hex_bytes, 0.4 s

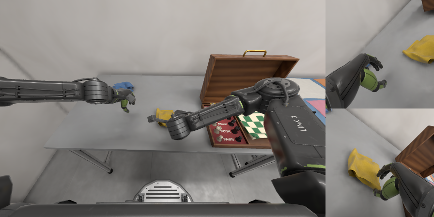R 74 483 310, 4 99 12, 30 -12 95, 38, tips 15 21 124, 24 73 125, 7 73 126, -10 40 66, -21 39 59. L -169 410 372, 1 100 6, -21 7 -98, 37, tips 15 -21 124, 24 -73 125, 7 -73 125, -10 -41 65, -21 -39 59. Base. Head 0 49. Camera 532, 0 75 66, 100 0 0

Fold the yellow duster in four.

7FB7F88338008008009B58008008008007F28008008008008008008008008008008008008008008008009BE800800800800800800800800800800800800800800800800800800800800
